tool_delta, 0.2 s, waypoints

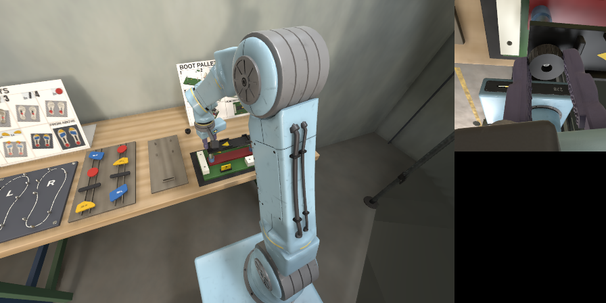R -76 465 473, 0 100 0, 80 0 60, 26. Camera 1447, 0 73 69, 100 0 0

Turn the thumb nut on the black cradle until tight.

R506502500500500553474
